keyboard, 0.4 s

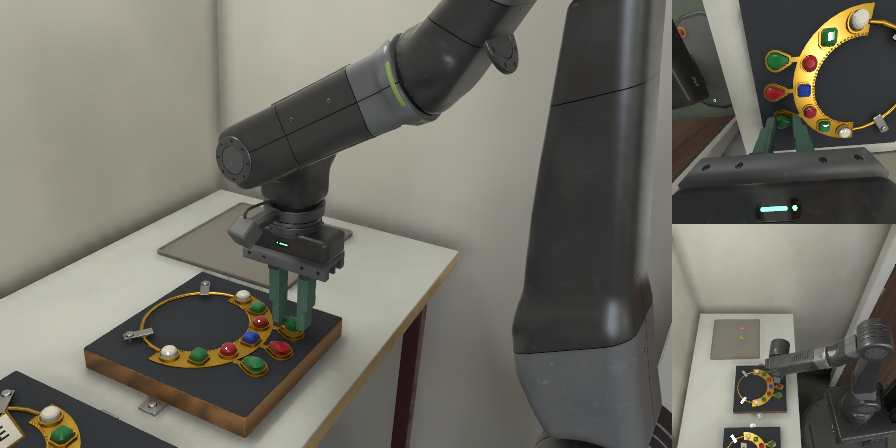R -33 427 662, 0 100 0, -88 0 47, 24. Base. Camera 1286, 2 42 91, 100 -5 0

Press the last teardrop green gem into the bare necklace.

> f11 w1 x23
